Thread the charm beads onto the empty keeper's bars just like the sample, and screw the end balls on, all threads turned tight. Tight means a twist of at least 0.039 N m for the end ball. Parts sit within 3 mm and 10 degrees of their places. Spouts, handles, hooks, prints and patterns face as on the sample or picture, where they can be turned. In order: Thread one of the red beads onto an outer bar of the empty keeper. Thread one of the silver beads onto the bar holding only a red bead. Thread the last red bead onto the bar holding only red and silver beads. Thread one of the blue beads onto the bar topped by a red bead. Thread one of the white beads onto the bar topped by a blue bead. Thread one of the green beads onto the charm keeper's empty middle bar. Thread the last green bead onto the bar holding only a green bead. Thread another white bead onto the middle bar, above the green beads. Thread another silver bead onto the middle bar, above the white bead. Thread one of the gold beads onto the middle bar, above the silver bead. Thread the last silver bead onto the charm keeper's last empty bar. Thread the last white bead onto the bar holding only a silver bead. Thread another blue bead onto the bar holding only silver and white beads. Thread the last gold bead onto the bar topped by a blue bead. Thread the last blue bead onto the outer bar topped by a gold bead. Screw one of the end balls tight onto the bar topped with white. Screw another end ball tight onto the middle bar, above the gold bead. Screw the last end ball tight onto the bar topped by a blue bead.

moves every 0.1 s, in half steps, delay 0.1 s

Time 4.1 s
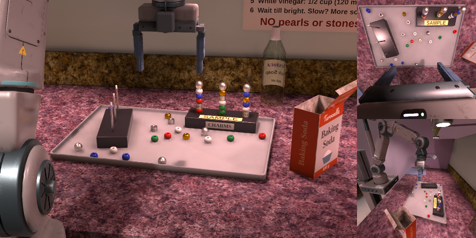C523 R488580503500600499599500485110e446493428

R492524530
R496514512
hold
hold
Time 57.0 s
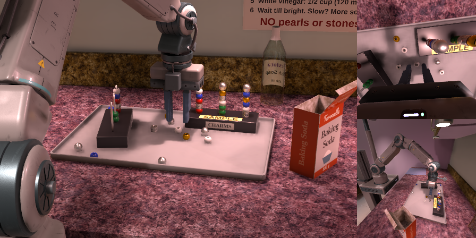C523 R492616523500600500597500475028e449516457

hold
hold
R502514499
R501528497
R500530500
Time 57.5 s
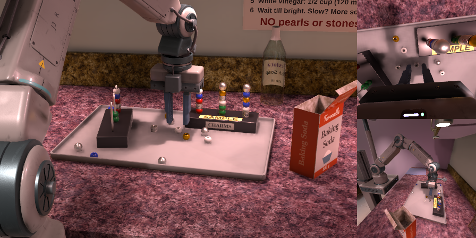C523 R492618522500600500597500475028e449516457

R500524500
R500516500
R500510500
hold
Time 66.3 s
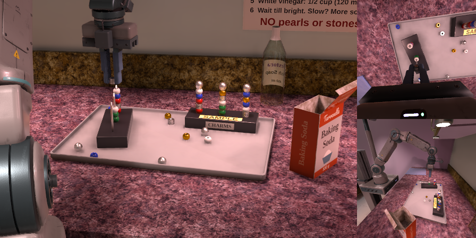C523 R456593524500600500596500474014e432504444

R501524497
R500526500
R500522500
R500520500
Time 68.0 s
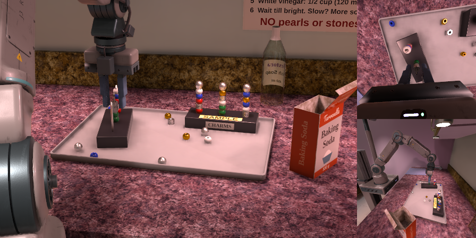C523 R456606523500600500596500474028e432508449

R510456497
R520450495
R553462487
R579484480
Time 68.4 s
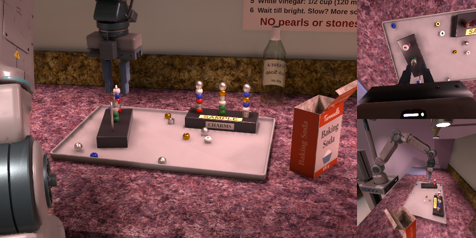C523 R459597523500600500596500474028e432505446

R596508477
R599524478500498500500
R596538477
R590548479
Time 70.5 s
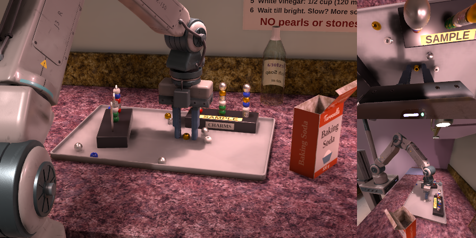C523 R497623514500600500597500474028e452515455

R500500500500500500484
hold
hold
hold
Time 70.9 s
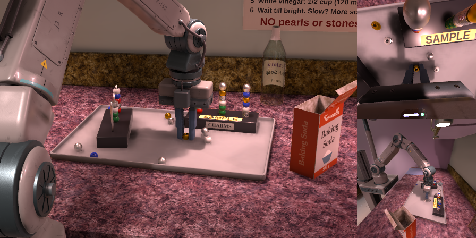C523 R497623514500600500597500474015e452515456

R500492500
R500476500500500500496
R487454501
R463432508
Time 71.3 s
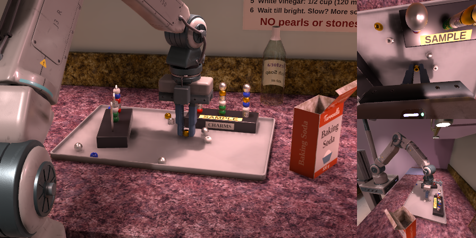C523 R497619514500600500597500474015e452514455

R438424514
R421428520
R412438520
R407444523
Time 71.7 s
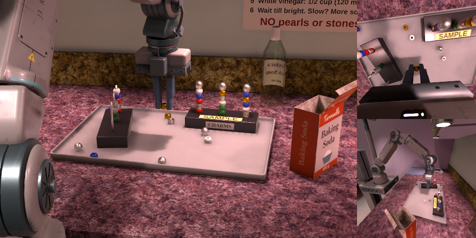C523 R482604517500600500597500474015e444507449

R404450523
R404456523
R421470520e461496493
R445486514
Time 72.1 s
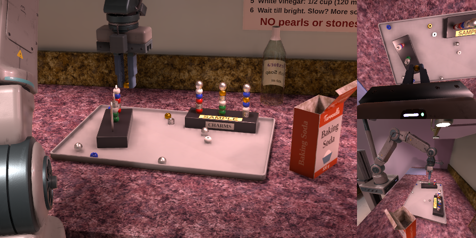C523 R462593522500600500597500474015e435504444

R470498509
R490500503
hold
hold
R500512500
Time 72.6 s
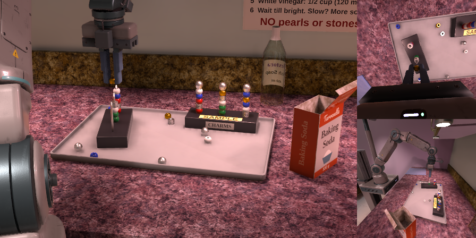C523 R456593524500600500597500474015e431504444

R502524499
R502526499
R500522500
R500520500
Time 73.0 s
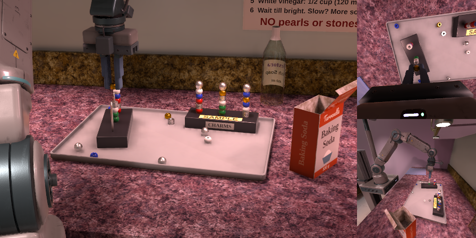C523 R456596524500600500597500474015e431505446

R500518500
R500522500
R500524500
R500520500
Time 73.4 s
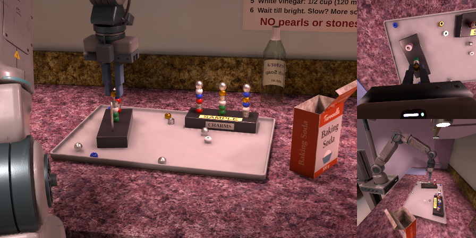C523 R456601524500600500597500474015e431506447

R500510500502500499513
hold
R500502500500500500500
hold
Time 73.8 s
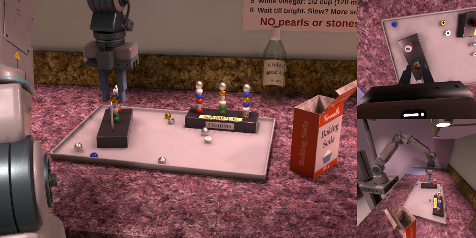C523 R456604523500600500597500474028e431507448

R502498499
R502484499
R503472501500498500500
R517466506500492500500
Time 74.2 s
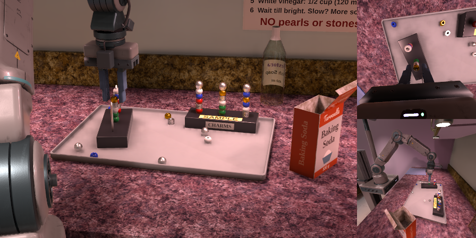C523 R456603524500600500597500474028e431506447

R536470513500482500500
R561492524500460500500
R582518532500438500500
R589540535500422500500
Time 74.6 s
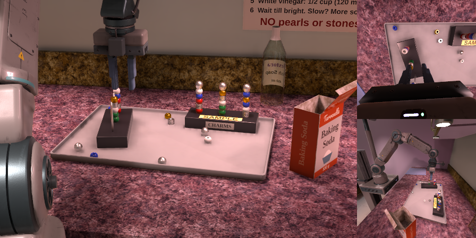C523 R464597526500600500600500490028e436507449

R585550533500416500500
R576558529500426500500
R564560525500444500500
R540552516500468500500
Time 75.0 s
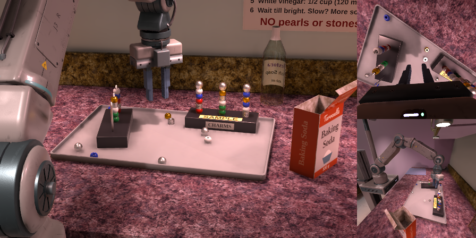C523 R482608534500600500589500546028e451517457

R519536508502486499500
R505516501
hold
hold
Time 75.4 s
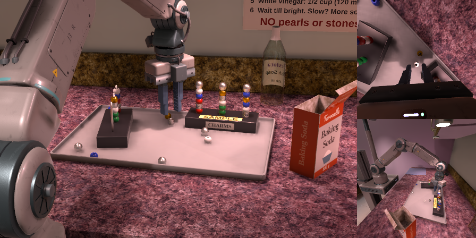C523 R488616536500600500580500559028e456523461

hold
R500514500
R499528498
R499532498e495514510
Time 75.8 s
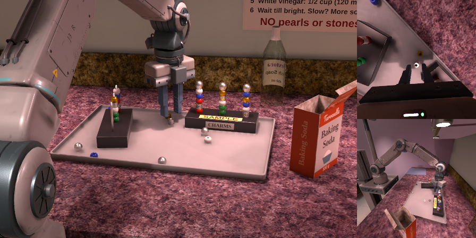C523 R488618536500600500581500559028e456523461

R500524500
R500514500
R502508499500500500482
hold
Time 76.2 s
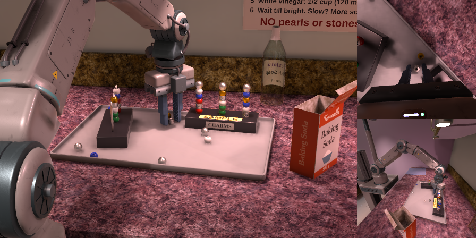C523 R488622536500600500581500559028e455525463

R500502500
hold
R500498500
R500486500
R496468498500502500500
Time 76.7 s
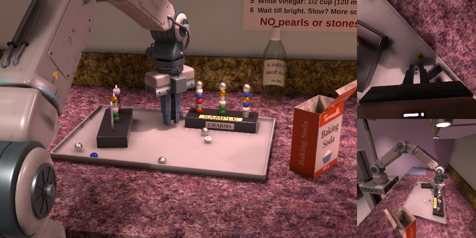C523 R488622536500600500581500559014e455526463

R481442484500510500500
R463426469500522500500
R444424454500538500500
R435430446498552501500
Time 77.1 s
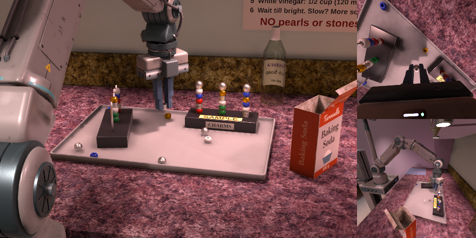C523 R482610531500600501587499549014e451518458

R427438441498560501500
R423444439498560501500
R425452438500552500500
R430462442500538500500
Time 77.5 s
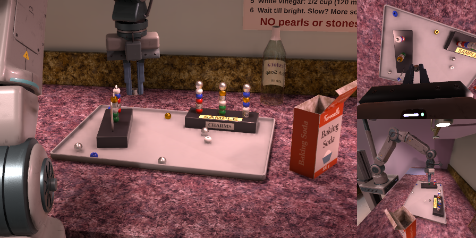C523 R466596518500600501600500508014e440503444

R447478455498522501500
R467494473498510501500
R487500489
R495500496
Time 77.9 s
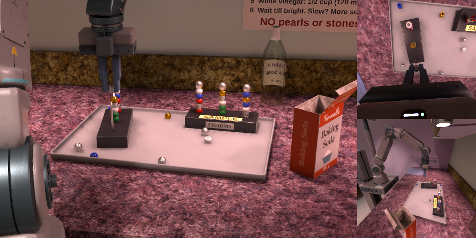C523 R456593510500600500600500493014e434496433

hold
hold
R501512502
R501524502
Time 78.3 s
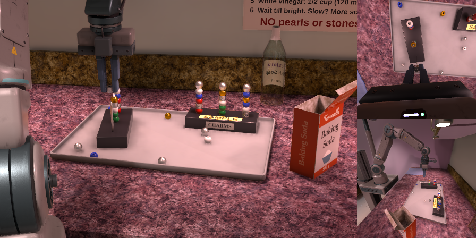C523 R456593510500600500600500493014e434496433

R501526502
R500522500
R500518500
R500518500
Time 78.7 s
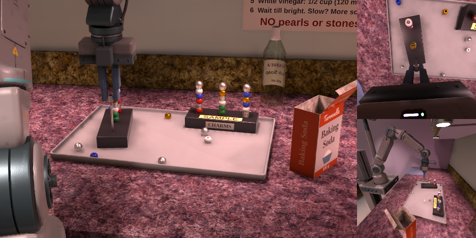C523 R456598510500600500600500493014e434497435

R500528500
R500540500e492514521
R500548500
R500548500
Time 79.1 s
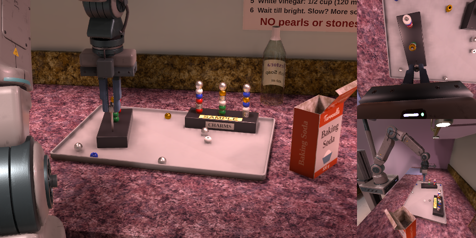C523 R456605510500600500600500494014e433499438

R500546500
R500542500
R500530500
R500514500500500500514
